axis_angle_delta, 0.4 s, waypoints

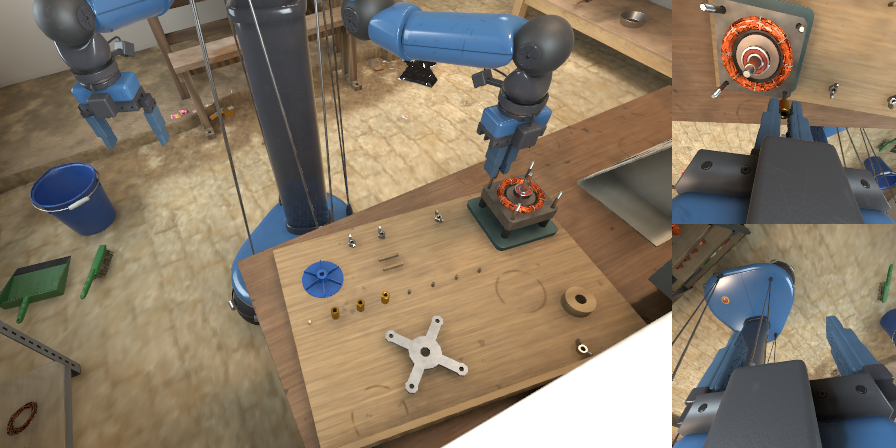R 215 -244 181, 0 0 -100, 0 -100 0, 94. L 307 431 135, 0 0 -100, 27 -96 0, 13. Base. Camera 812 155 635, -62 -3 -79, 3 100 -6

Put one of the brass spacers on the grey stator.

right position: 0.0 0.0 0.0
left position: 0.0 0.0 -3.0; gripper: 0.8
base: 0.0 0.0 0.0
